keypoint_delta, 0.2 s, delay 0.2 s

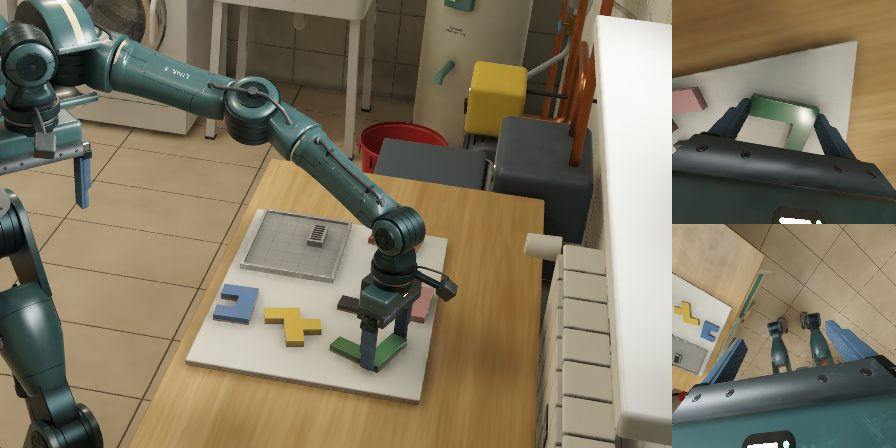R -321 745 1220, 0 100 0, -80 0 -60, 110. L 155 1053 1384, 0 100 -1, -56 -1 -83, 88. Base. Camera 1083, 4 52 85, 100 -8 0

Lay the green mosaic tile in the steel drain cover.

R500500500 L500486501506500508494500494 B500500500
